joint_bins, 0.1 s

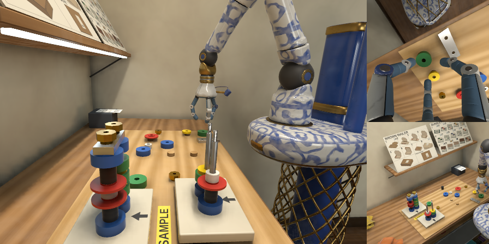R joints 5 20 -42 133 25 35 -84, 302 -218 92, 0 1 -100, 95 32 0, 58, tips 0 -37 147, 32 18 147, -32 18 146. Torso joints 525. Base. Camera 713 600 300, -35 -91 -25, -94 35 4

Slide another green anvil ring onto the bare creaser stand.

135 132 133 128 134 124 121 103 128 128 128 128 128 128 128 128 128 128 128 128 128
